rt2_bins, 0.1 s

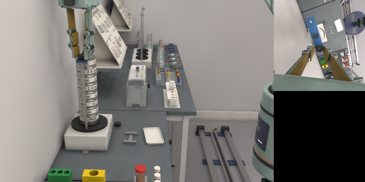R 838 28 398, 0 0 -100, -90 44 0, 41. Camera 594 1161 703, 3 -93 -37, -100 -4 0

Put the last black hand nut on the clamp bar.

0 129 128 129 128 128 128 196
